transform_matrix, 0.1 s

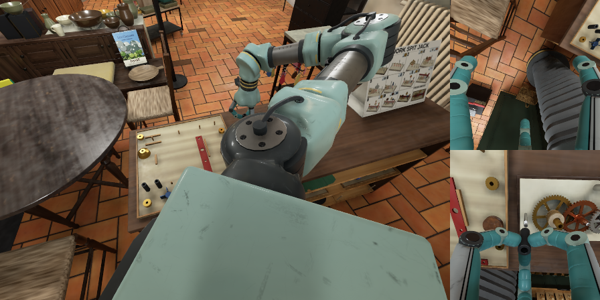R 150 -615 136, 0 0 -100, -98 -18 0, 12, tips 0 -15 132, 12 6 132, -12 6 132. L 488 56 375, 0 0 -100, 0 -100 0, 142, tips 0 82 147, 71 -41 147, -71 -41 147. Base. Head -71 53. Camera 48 -73 653, 19 -57 -80, -95 -33 0
right matrix: 0.181 -0.983 0.001 0.150 -0.983 -0.181 0.003 -0.615 -0.003 -0.001 -1.000 0.136; gripper: 0.012; thumb: 0.000 -0.015 0.132; index: 0.012 0.006 0.132; middle: -0.012 0.006 0.132
left matrix: 1.000 0.001 -0.002 0.488 0.001 -1.000 0.001 0.056 -0.002 -0.001 -1.000 0.375; gripper: 0.142; thumb: 0.000 0.082 0.147; index: 0.071 -0.041 0.147; middle: -0.071 -0.041 0.147
base: 0.000 0.000 0.000
head: -1.239 0.925

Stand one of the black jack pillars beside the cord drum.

right matrix: 0.185 -0.983 0.003 0.149 -0.983 -0.185 -0.002 -0.617 0.003 -0.003 -1.000 0.131; gripper: 0.000; thumb: 0.000 -0.012 0.130; index: 0.007 0.003 0.128; middle: -0.007 0.004 0.129
left matrix: 1.000 0.001 -0.001 0.488 0.001 -1.000 0.001 0.056 -0.001 -0.001 -1.000 0.375
